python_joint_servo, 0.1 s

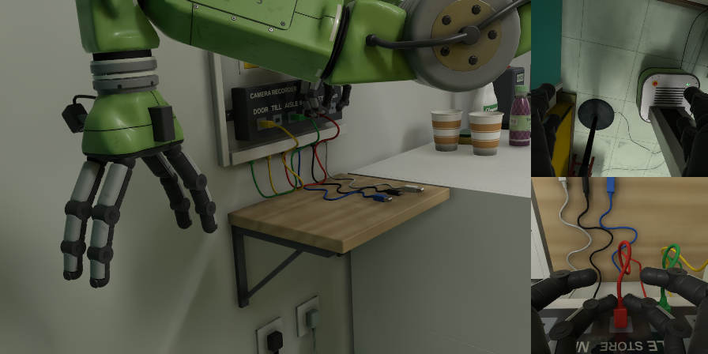R joints 14 13 59 37 125 142 30, 574 -322 185, 0 0 -100, 17 99 0, 38, tips 18 -27 131, 18 27 131, -18 11 143, -18 -10 142. L joints 35 -34 90 55 57 -144 112, 381 405 167, 0 0 -100, 0 -100 0, 126, tips 18 74 147, 18 -74 147, -18 -74 147, -18 74 147. Torso joints 822. Base. Camera -25 765 353, 56 -79 -24, -82 -56 -7
right.servo_j([0.249, 0.227, 1.037, 0.650, 2.182, 2.471, 0.527])
right.gripper.move(0.038)
right.move_thumb(0.018, -0.027, 0.131)
right.move_index(0.018, 0.027, 0.131)
right.move_middle(-0.018, 0.011, 0.143)
right.move_ring(-0.018, -0.010, 0.142)
left.servo_j([0.606, -0.592, 1.568, 0.957, 0.991, -2.509, 1.956])
left.gripper.move(0.126)
left.move_thumb(0.018, 0.074, 0.147)
left.move_index(0.018, -0.074, 0.147)
left.move_middle(-0.018, -0.074, 0.147)
left.move_ring(-0.018, 0.074, 0.147)
torso.move(0.822)
base.move(0.000, 0.000, 0.000)

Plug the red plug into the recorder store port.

right.servo_j([0.250, 0.229, 1.037, 0.650, 2.181, 2.470, 0.528])
right.move_thumb(0.018, -0.027, 0.130)
right.move_middle(-0.018, 0.019, 0.141)
right.move_ring(-0.018, -0.018, 0.140)
